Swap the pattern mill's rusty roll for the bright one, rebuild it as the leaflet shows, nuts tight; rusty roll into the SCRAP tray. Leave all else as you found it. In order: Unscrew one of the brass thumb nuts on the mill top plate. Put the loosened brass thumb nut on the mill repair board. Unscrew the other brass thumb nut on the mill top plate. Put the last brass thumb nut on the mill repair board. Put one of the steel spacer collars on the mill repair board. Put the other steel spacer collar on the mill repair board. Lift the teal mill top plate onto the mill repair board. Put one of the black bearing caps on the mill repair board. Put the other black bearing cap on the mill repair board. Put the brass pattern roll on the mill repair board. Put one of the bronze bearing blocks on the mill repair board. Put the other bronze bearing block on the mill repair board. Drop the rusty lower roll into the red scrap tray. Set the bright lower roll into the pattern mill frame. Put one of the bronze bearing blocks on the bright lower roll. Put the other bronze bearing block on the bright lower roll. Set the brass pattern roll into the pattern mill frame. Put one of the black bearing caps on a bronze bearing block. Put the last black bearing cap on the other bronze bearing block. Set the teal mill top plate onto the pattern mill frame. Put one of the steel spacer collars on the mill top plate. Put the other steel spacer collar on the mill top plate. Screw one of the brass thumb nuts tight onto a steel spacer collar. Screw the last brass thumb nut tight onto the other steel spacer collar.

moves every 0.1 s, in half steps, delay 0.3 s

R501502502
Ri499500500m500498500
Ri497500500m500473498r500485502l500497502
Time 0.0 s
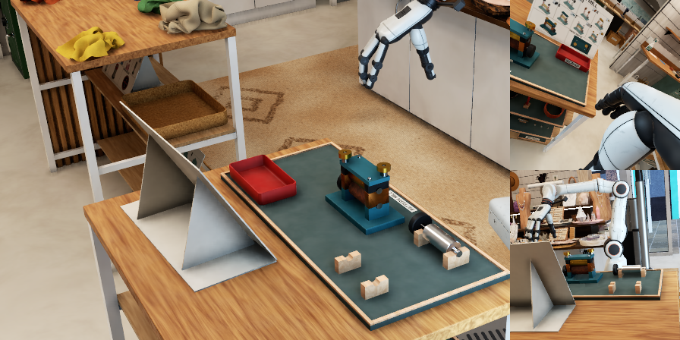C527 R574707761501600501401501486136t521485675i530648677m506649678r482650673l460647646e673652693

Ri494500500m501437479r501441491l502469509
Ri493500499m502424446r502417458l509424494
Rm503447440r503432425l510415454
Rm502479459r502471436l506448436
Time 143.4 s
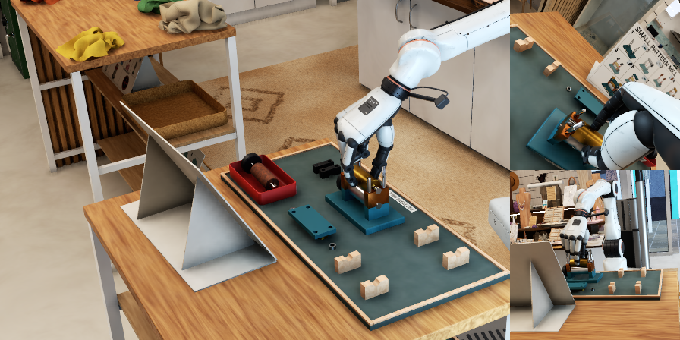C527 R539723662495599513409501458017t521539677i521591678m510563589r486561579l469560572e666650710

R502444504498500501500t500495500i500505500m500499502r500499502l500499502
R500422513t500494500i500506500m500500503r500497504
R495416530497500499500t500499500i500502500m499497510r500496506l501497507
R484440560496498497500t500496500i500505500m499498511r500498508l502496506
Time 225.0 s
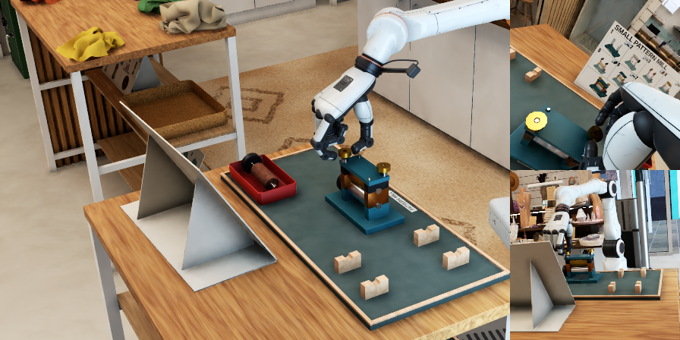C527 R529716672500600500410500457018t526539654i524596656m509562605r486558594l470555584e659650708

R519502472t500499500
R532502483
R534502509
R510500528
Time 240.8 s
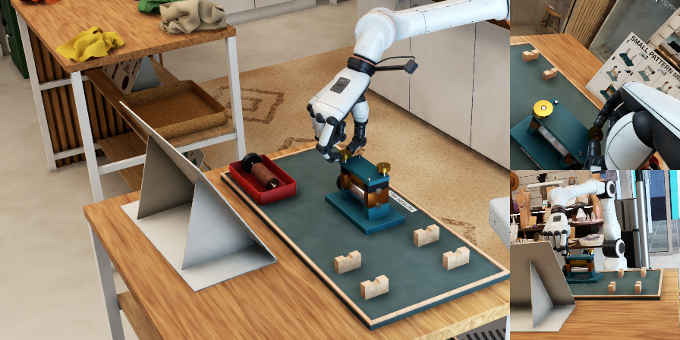C527 R529717672501600499418501443008t521545654i525587656m509561594r486558584l470558576e656650707

R505502504501556502500
R505500504503554501500
R503500505503536501500t508514494i502487494m500501499r500502499
hold
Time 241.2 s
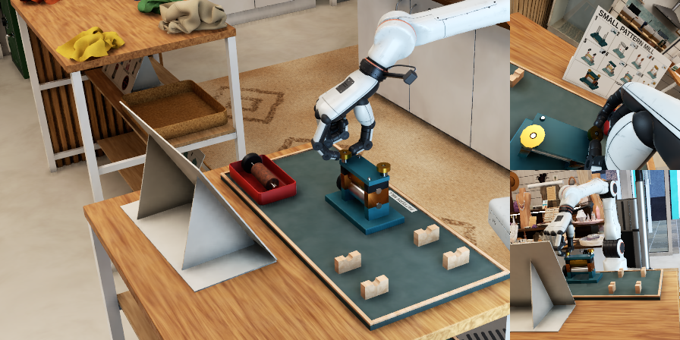C527 R529716672501600499402501481009t520545654i525587656m509562590r486559581l469559573e661650708

hold
R503500505500504500500t510515495
R503500505500504500500
hold
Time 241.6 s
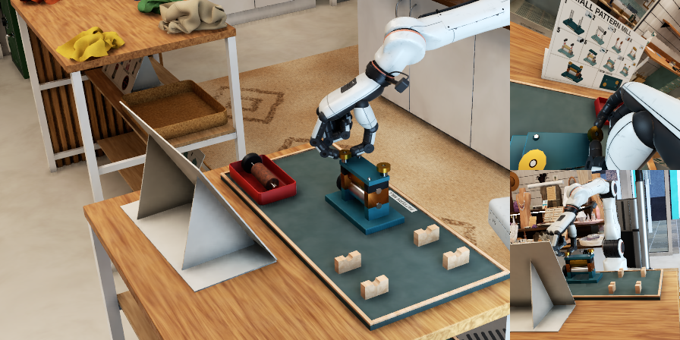C527 R529716672500600500400500506010t519545654i525587656m509564589r486561580l469559572e661650708

Rt508512496i502490496
Rt503505499i501496499
Rt500499500i499500500
R502500504t500499500i499501500
R504500503t500498499i499501499
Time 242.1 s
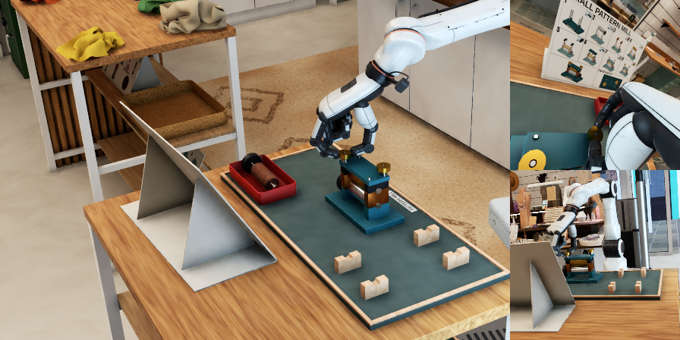C527 R529716672500600500400500506010t519544654i525587656m509564589r486561580l469559572e661650708

Rt501498499i500502499
Rt501497500
Rt500498500i500501499
Ri500501500
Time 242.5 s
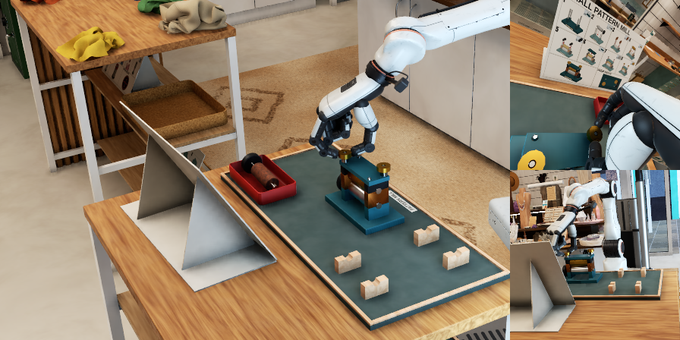C527 R530716672500600500400500508013t518542654i525590656m509564589r486561580l469559572e661650708

R502498504
R502476504500498500500
R503450505500494500500t502501501m500498507r500500504l500499502
R516434526500486500500t504501501m500499508r500499506l500497507
R528434551500476500500t504498501i500503501m500500508r501495507l500498505
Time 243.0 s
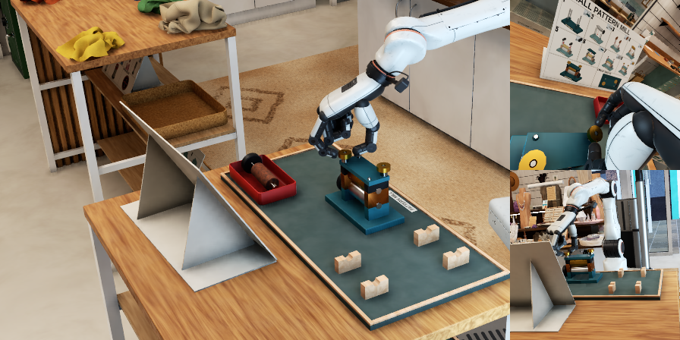C527 R530716672500600500400500508017t519540654i525592656m509564589r486561580l469559572e661650708

R540444572500472500500t502492500i499508500m500500508r500497507l502497505
R545462583500472500500t497488508i497513509m500499507r499501505l502498504
R548472588500470500500t495489510i497511511m500499506r499501505
R548472588499470498500t496494508l500500502
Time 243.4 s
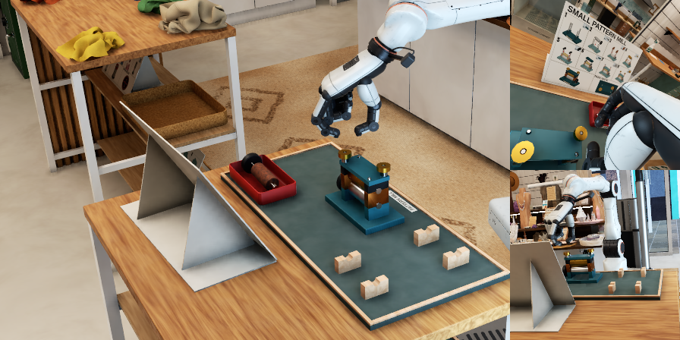C527 R532703677500600500400500497016t522540655i525593656m509563597r486559586l469556578e666650709

R548472588499472498500t499498503l500500502
R547474586502472499500r500499502
R540478572502476499500l500501502
R531484556501482497500t502499501
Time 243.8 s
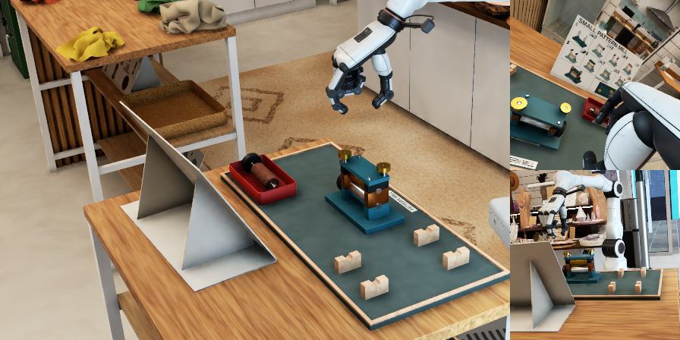C527 R542695695499600500403499475036t519527664i521607667m509562605r486558592l470554582e675651708

R517494532
R506500512500498496500
R502504504t501500500
hold
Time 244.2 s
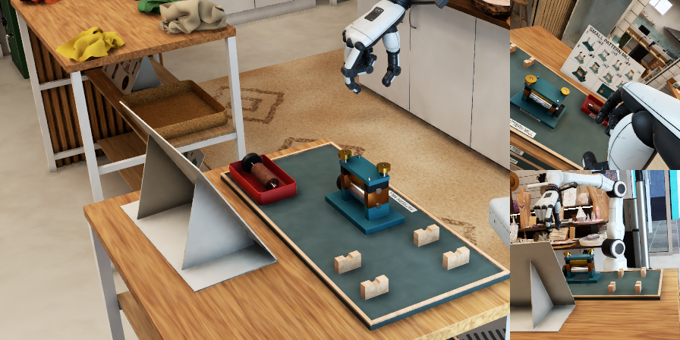C527 R550690711498600500409498458036t519527665i521607667m509562605r486557594l469555584e677651703

hold
hold
hold
R503504501
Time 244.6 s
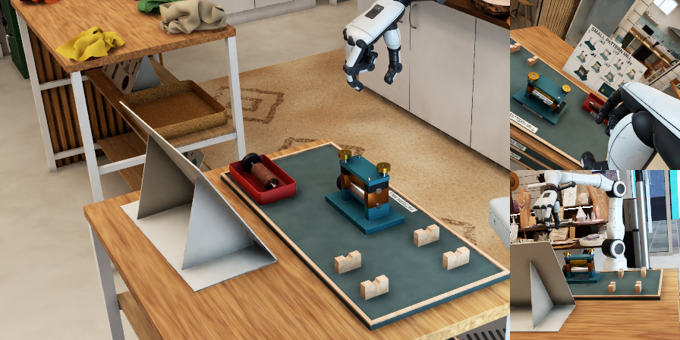C527 R551690712500600500410500457037t521526666i521607667m509562605r486557594l469555584e676651703

hold
hold
hold
hold
hold
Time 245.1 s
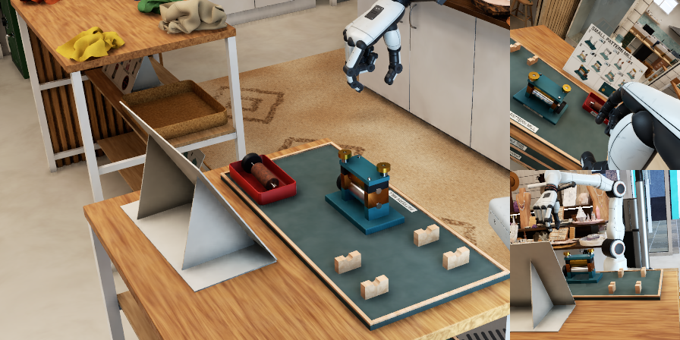C527 R551690712500600500410500457037t521526666i521607667m509562605r486557594l469555584e676651703

hold
hold
hold
hold
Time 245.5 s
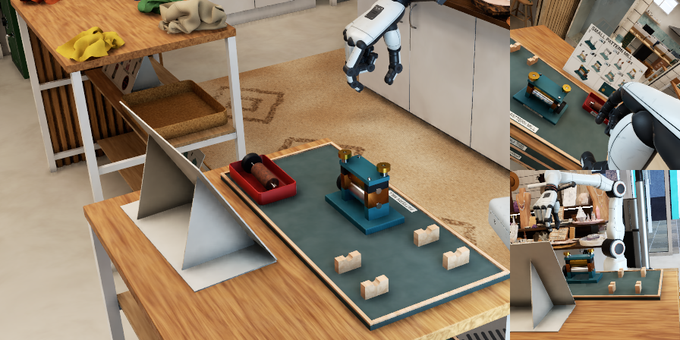C527 R551690712500600500410500457037t521526666i521607667m509562605r486557594l469555584e676651703

hold
hold
hold
hold
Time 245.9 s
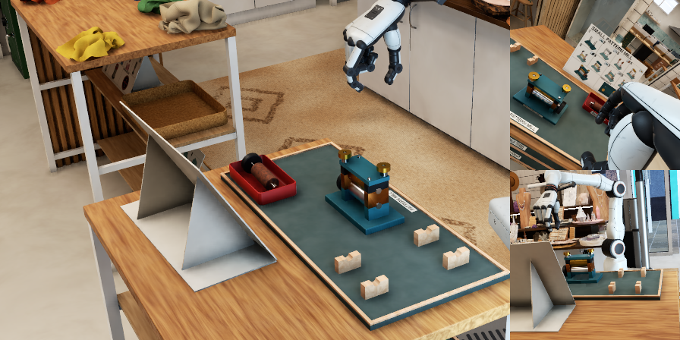C527 R551690712500600500410500457037t521526666i521607667m509562605r486557594l469555584e676651703

done
